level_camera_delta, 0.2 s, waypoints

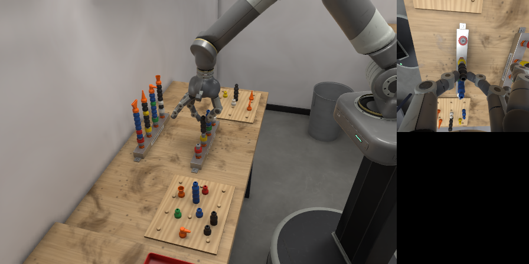R 4 677 1010, -5 100 2, -96 -5 29, 13, tips 0 -19 176, 30 108 169, 0 17 179, -30 109 169. Base. Camera 840, -1 60 80, 100 2 0

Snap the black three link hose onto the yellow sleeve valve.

R499507499500500500487t500506498i500500500m500491497r500500500 B500500500
